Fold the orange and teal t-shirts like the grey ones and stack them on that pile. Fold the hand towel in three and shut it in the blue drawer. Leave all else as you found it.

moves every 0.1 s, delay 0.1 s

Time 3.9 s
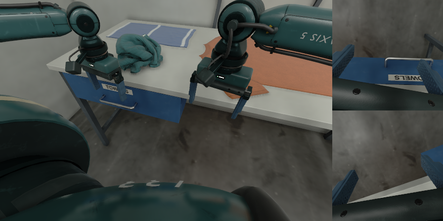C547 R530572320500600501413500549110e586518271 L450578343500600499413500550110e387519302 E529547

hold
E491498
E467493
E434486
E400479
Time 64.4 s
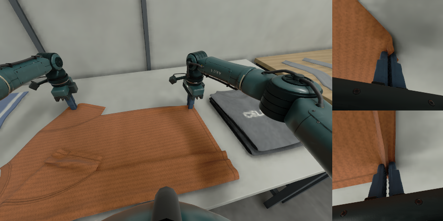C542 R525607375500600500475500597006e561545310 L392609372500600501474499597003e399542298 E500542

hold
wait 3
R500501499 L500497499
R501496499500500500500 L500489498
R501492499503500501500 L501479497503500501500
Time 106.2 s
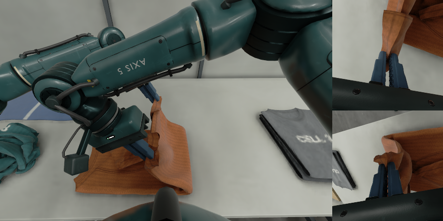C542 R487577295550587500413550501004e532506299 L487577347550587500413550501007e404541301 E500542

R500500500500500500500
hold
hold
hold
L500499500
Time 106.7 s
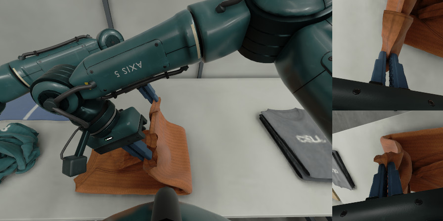C542 R486577295550587500413550501004e531507299 L487577347550587500413550501007e403541301 E500542

hold
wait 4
R501499500
R502499500 L501500500 B500501500
R502500500 L502500500 B500502500
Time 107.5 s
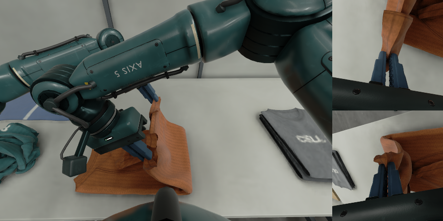C542 R487577295550587500413550500004e531507299 L487577347550587500413550501007e403541301 E500542

R503500500 L503500500 B500503500
R504500500 L504500501 B500504500
R506500500 L506499501 B500506500
R507500500 L507499500 B500507500
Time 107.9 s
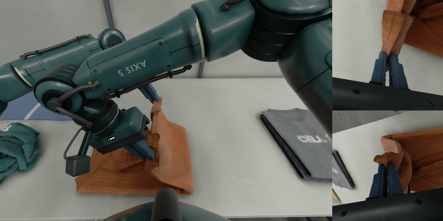C542 R488577295550587500413550500004e532506299 L488577347550587500413550501007e404541301 E500542

R507500500 L507500500 B499507500
R508500500 L508500500 B499508500
R509500501 L510500500 B500509500
R510500501 L510500500 B500510500
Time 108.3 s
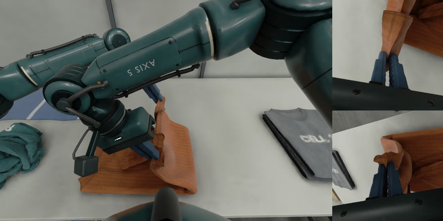C542 R491577295550587500413550500004e535506300 L491577347550587500413550501007e406541302 E500542

R511500501 L511500501 B500511499
R512499500e509495500 L512500500e508496504 B500512499
R513500500500500499500e510494500 L513500500 B499513500
R514500501 L513500501 B499513500
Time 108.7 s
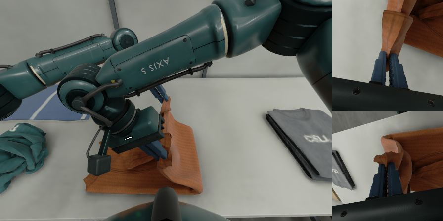C542 R496577295550587500413550500004e539505301 L496577347550587500413550500007e410540304 E500542

R514500500 L514500500 B499514500
R515500500 L515500500 B500514500
R515500501 L515500501 B500515500
R515499501 L515499501 B500516500
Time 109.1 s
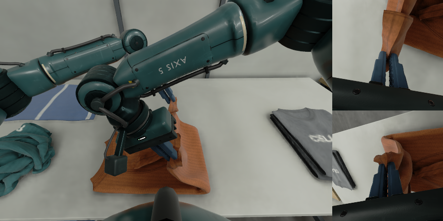C542 R502577295550587500413550500004e544504301 L502577347550587500413550500007e415540306 E500542

R516500501 L516500500 B499516499
R517500500 L516500500 B499516499
R518500500 L518500500 B499517500
R517499501 L518500501 B500517500
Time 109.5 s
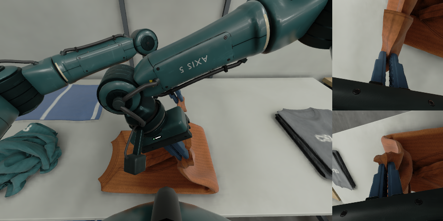C542 R509577295550587500413550500004e551503302 L509577348550587500413550500007e421540308 E500542

R516500501 L516500501 B500517500
R518500501 L517500500 B499517500
R518500501e516495496 L518500500 B499518500
R517499500 L517499500 B499518499
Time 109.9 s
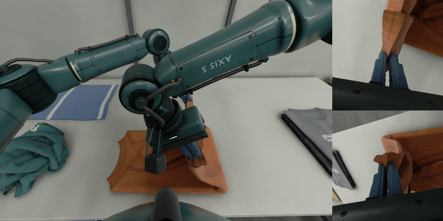C542 R517577296550587500413550500004e559502301 L517577348550587499413550500007e427540309 E500542

R517500500 L517499501 B500517499
R517500501 L517500500e515496502 B500517500
R518500501 L518500500e516496501 B500517500
R516500501 L516500501e516498501 B499516500
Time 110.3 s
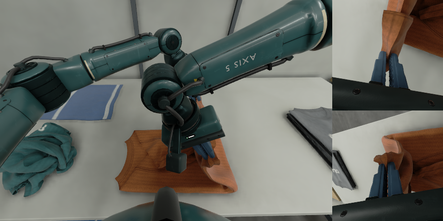C542 R524577296550587500413550500004e566501300 L524577348550587499413550500007e434539310 E500542

R516500500 L516500500e515498500 B499516500
R516500500 L516500500 B499516500
R515500501 L515499501 B500516499
R515499501 L515499501 B500515499
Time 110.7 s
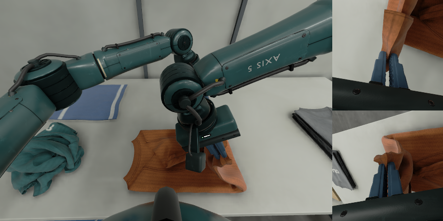C542 R531577296550587500413550500004e573501298 L531577349550587499413550500007e441538310 E500542

R515499501 L515500500 B499514500
R514500500 L514500500 B499513500
R512500500 L512500500 B500512500
R512500501 L512500500 B500512500
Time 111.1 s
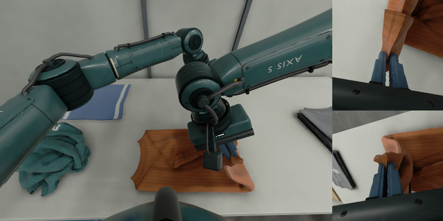C542 R537577296550587500413550500004e579501296 L537577349550587499413550500007e448537310 E500542

R512500501 L511500501 B500511500
R510499500 L510500500501500500500 B499511500
R509500500 L509500500 B499510500
R508500500 L509500500 B500509500
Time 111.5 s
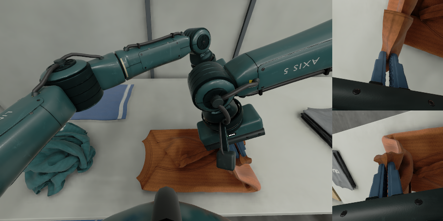C542 R542577297550587500413550500004e584502294 L542577349550587500413550500007e453537309 E500542

R508500500 L508500500 B500507500
R507500501 L507500500 B500506500
R506500500 L505500500 B500505500
R504500500e503497497 L504500500 B500505499
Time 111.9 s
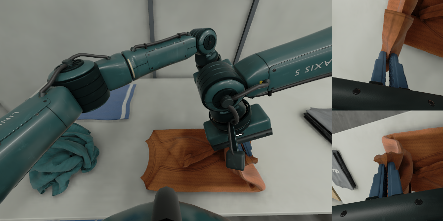C542 R546577297550587500413550500004e588503293 L546577349550587500413550501007e457537308 E500542

R503500500 L503500501 B500504499
R502500500 L503500500
B500501501
R501500500
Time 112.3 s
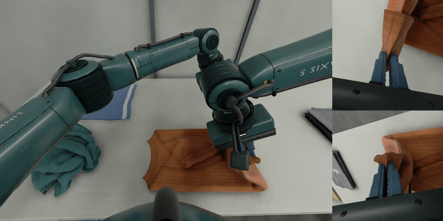C542 R547577297550586500414550500004e589502292 L547577349550587500413550501007e459537308 E500542

hold
hold
hold
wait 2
R488502500500500499500 L489502500500500499500
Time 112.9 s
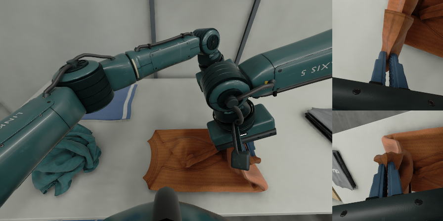C542 R547577297550586500414550500004e589502292 L547577349550587500413550501007e459537308 E500542

R477504499500500498500 L477504500500500498500
R471505499500500497500 L471505500499500497500
R472505499500500498500 L472505500
R473505499500500498500 L474505499500501498500
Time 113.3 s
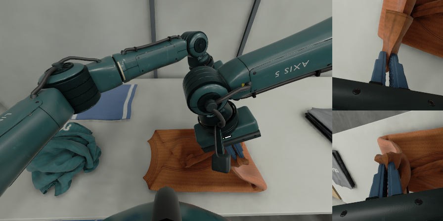C542 R540578296553585500415553500004e580502296 L540578349552585500415552500007e449539309 E500542

R473505499500500498500e466501509 L474505500500501497500
R474509500500500498500e466503508 L474510500499500497500
R476514500500500497500 L476515500499500497500
R478518500500500497500 L478517501500500497500
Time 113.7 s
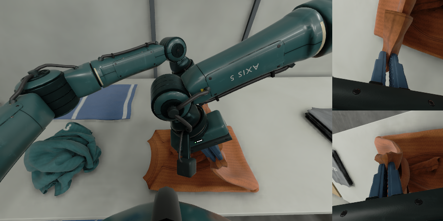C542 R528581296555583500417555500004e565503301 L528581349555583500417555500007e436544310 E500542

R477518501500500497500 L477517501500500497500e474511495
R477517500500500497500 L477517500499500497500
R477517500500500497500 L477518500499501497500
R479520500500500498500 L480520500500501497500
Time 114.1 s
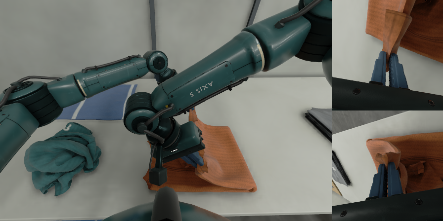C542 R518589296559581499419559500004e551509304 L518589349559581500419559500007e425549308 E500542

R482522500500500498500 L482521500500500497500
R483523500500500498500 L483523500
R483523500500500498500 L483523501500500498500
R482523500500500498500 L483523500500500497500
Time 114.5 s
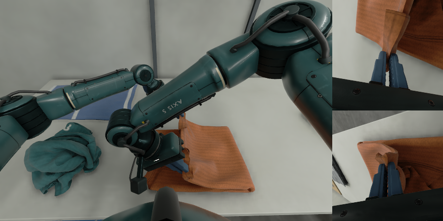C542 R509598296562578499422562501004e539517306 L510598349562579500421562500007e417556304 E500542

R483523500501499498500 L483523500
R485523500501499498500 L485524500499500498500
R488524500500500498500 L488524501500500497500e492511493
R489525500500500498500e484524497 L489525500500500497500
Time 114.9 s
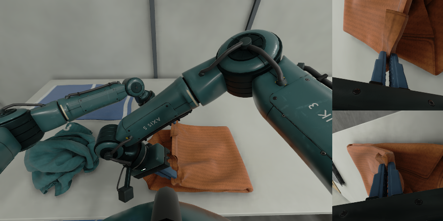C542 R502608297565576500424565500003e529526305 L503608349565576499424565500007e412562301 E500542

R490523500500500498500e489527498 L490523500
R493513500e494519499 L494514500500500499500
R498504500e499506500 L498505500
Re500500500
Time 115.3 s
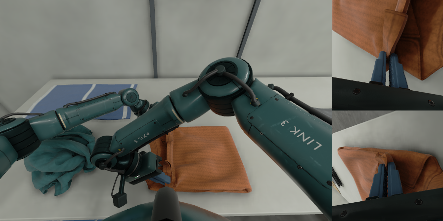C542 R498617296567574499426567500003e524536304 L499617349567574500426567500007e409566298 E500542

hold
R500500500
hold
hold
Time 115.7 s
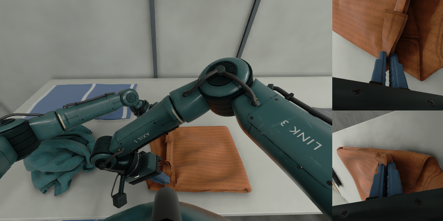C542 R498616296567574500426567500003e524535304 L499616349567574500426567500007e409566298 E500542

R498506500500500502500e502507501 L498506500500500502500e500500499
R496511500500500504510e505511502 L496510501500500504505e504500501
R495508500500500508505e510505504 L496508501500500508500e505494504
R496502500500500510505 L496502500500500510505e506487508
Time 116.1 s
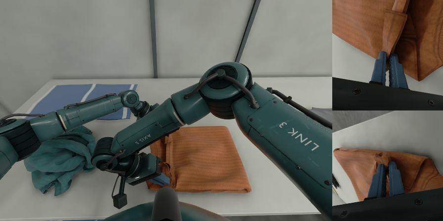C542 R498619296565576500424565500011e525538304 L498619349565576500424565500011e410567298 E500542

R497498500500500511500 L496498500500500512500e506485508
R496498500500500512513 L495498501501500512509
R496498500500500512500 L496498501501500512500
R496498500500500512500 L495499500500500512500
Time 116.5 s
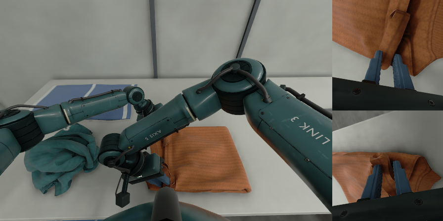C542 R496619297551586500414551500024e532536307 L496619349551586500414551501024e413562301 E500542

R495501500500500513500 L495500500500500513500
R494503500500500515504 L494503500500500515503
R494504500500500516500 L494504501501500516500
R495504500500501515500 L494504502501499516503
